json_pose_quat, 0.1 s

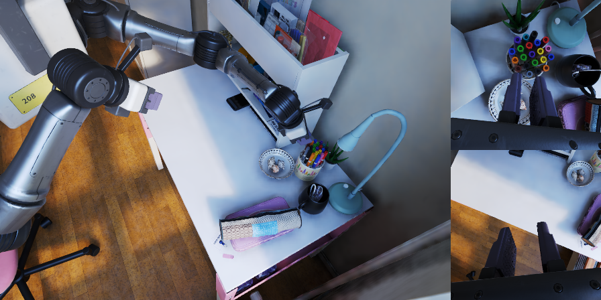R 461 56 434, -2 65 -76, 100 7 4, 30. L 759 369 195, 47 32 -82, 57 -82 0, 14. Camera 839 -207 860, -31 48 -82, 82 58 3
{"right": {"position": [0.461, 0.056, 0.434], "rotation": [0.243, -0.634, -0.690, -0.249], "gripper": 0.030}, "left": {"position": [0.759, 0.369, 0.195], "rotation": [0.088, -0.911, -0.283, -0.288], "gripper": 0.014}}

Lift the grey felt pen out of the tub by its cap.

{"left": {"position": [0.760, 0.367, 0.186], "rotation": [0.090, -0.909, -0.287, -0.287]}}
